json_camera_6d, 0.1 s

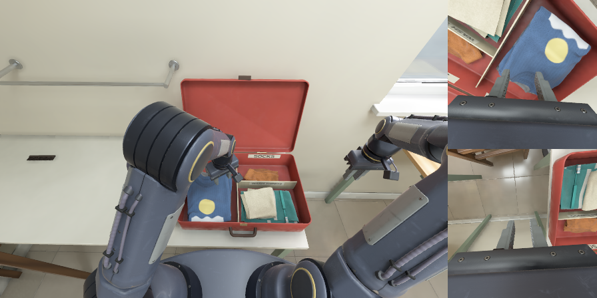R 452 97 659, 0 64 77, -100 0 1, 26. L -6 116 733, 1 59 81, -86 41 -29, 44. Base. Head 0 50. Camera 820, 0 -64 -77
{"right": {"position": [0.452, 0.097, 0.659], "rotation": [-0.005, 0.768, -0.641, -1.000, -0.002, 0.005], "gripper": 0.026}, "left": {"position": [-0.006, 0.116, 0.733], "rotation": [0.503, 0.699, -0.509, -0.864, 0.412, -0.289], "gripper": 0.044}, "base": [0.000, 0.000, 0.000], "head": [0.000, 0.874]}

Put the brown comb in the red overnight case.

{"right": {"position": [0.452, 0.097, 0.659], "rotation": [-0.005, 0.768, -0.641, -1.000, -0.001, 0.006], "gripper": 0.026}, "left": {"position": [-0.053, 0.109, 0.737], "rotation": [0.590, 0.649, -0.481, -0.808, 0.468, -0.359], "gripper": 0.044}, "base": [0.000, 0.000, 0.000], "head": [-0.003, 0.872]}
